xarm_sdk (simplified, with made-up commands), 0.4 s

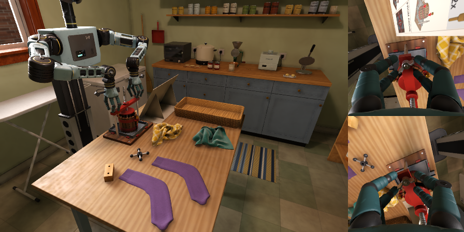R 383 -123 227, 0 0 -100, -91 40 1, 33, tips 18 -25 131, 19 24 131, -19 24 131, -19 -24 131. L 388 112 228, 0 -1 -100, 98 -18 0, 32, tips 19 24 131, 19 -24 131, -19 -24 131, -19 24 131. Base. Camera 1124 -939 725, -35 81 -47, 92 39 0
right.set_servo_cartesian([382.9, -122.8, 226.9, 179.7, 0.1, -113.8])
right.set_gripper_position(249)
right.move_thumb(18.2, -24.8, 131.0)
right.move_index(18.6, 24.1, 131.0)
right.move_middle(-18.6, 24.1, 130.8)
right.move_ring(-18.6, -24.4, 131.1)
left.set_servo_cartesian([388.4, 112.4, 228.0, -180.0, 0.4, 79.6])
left.set_gripper_position(245)
left.move_thumb(18.6, 24.4, 131.2)
left.move_index(18.6, -24.0, 130.9)
left.move_middle(-18.6, -24.3, 130.8)
left.move_ring(-18.6, 24.2, 130.9)
base.move(0.0, 0.0, 0.0)

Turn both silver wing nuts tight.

right.set_servo_cartesian([382.9, -123.1, 226.9, 179.9, 0.0, -50.1])
right.set_gripper_position(252)
right.move_thumb(18.2, -24.6, 130.4)
right.move_index(18.6, 23.7, 130.7)
right.move_middle(-18.6, 24.5, 130.3)
right.move_ring(-18.6, -23.6, 130.9)
left.set_servo_cartesian([387.9, 112.3, 227.8, -179.6, 0.0, 139.6])
left.set_gripper_position(246)
left.move_thumb(18.6, 23.7, 130.5)
left.move_index(18.6, -23.9, 130.1)
left.move_middle(-18.6, -23.8, 131.0)
left.move_ring(-18.6, 24.6, 131.0)
